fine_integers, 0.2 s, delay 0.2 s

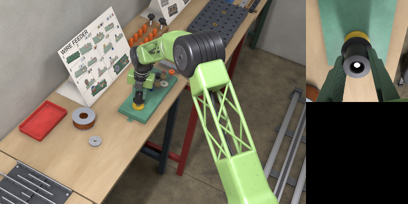R 998 -123 87, 0 0 -100, -70 -71 0, 34. Base. Camera -18 574 1352, 55 -42 -72, -53 -85 9
99792,-12258,8659,-29050,11936,3,3424,0,0,0

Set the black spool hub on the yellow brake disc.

99806,-12260,7620,-29047,11936,5,2447,-4,6,1
